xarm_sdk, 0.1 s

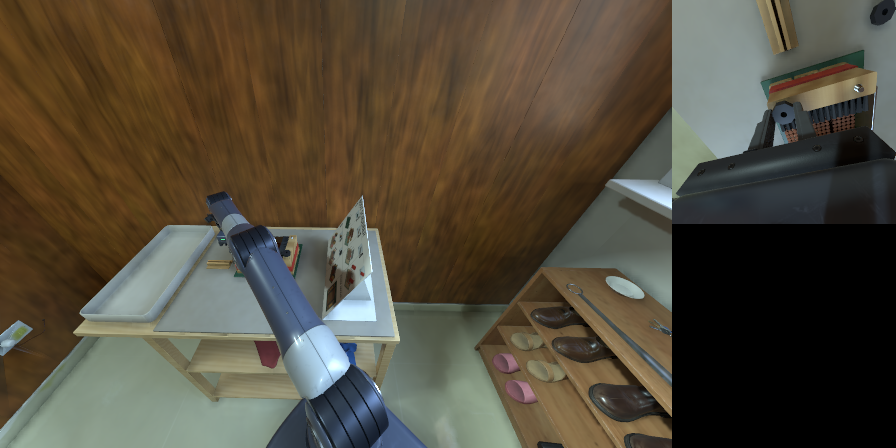R 735 -115 930, 0 0 -100, 66 -75 1, 29. Base. Camera 2 90 1566, 54 -58 -61, -73 -68 0
arm.set_servo_cartesian([735.4, -114.7, 930.3, 179.7, -0.1, 41.0])
arm.set_gripper_position(221)
base.move(0.0, 0.0, 0.0)

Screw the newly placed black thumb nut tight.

arm.set_servo_cartesian([735.6, -113.9, 929.6, 179.8, -0.5, 16.7])
arm.set_gripper_position(0)
base.move(0.1, 0.1, 0.0)
